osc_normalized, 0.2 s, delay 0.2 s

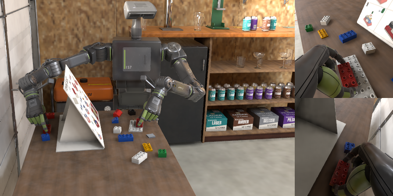R 618 -431 764, -4 33 -94, 99 11 0, 39, tips 15 8 125, 15 82 125, 6 44 64, -10 41 57, -22 41 52. L 577 -6 769, -3 -50 -87, -100 8 -1, 40, tips 16 -7 124, 17 -79 125, 6 -45 63, -10 -43 56, -22 -41 51. Base. Camera 2122 -106 1382, -95 8 -31, 8 100 2

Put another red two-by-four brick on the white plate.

[-0.005, 0.000, 0.003, 0.000, 0.000, 0.000, 0.49, 0.000, 0.000, 0.000, 0.000, 0.000, 0.000, 0.000, 0.000, 0.000, 0.000, 0.000, 0.000, 0.000, 0.000, 0.000, -0.006, -0.033, -0.021, 0.000, 0.000, 0.000, 0.50, 0.000, 0.000, 0.000, 0.000, 0.011, -0.007, 0.000, 0.000, -0.008, 0.000, 0.000, 0.000, 0.000, 0.000, 0.000, 0.000, 0.000, 0.000]
